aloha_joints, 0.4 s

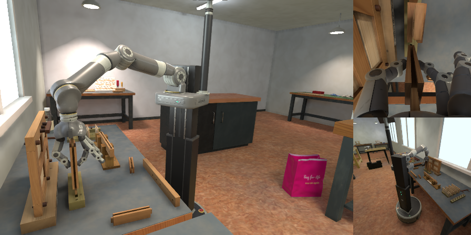R joints 20 72 36 56 -58 75 -156, 774 -39 188, -3 2 -100, -84 54 4, 17, tips 0 -22 175, 30 105 172, 0 18 177, -30 104 173. Torso joints 973. Base. Camera 1246 694 567, -85 -48 -22, -50 87 5
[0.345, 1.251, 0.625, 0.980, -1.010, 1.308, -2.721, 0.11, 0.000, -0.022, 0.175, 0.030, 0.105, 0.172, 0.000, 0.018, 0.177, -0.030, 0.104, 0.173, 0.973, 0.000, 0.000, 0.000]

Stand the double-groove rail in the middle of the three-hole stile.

[0.457, 1.069, 0.689, 1.287, -1.007, 1.229, -2.599, 0.01, 0.000, -0.003, 0.167, 0.030, 0.104, 0.172, 0.000, -0.012, 0.163, -0.030, 0.109, 0.170, 0.973, 0.000, 0.000, 0.000]
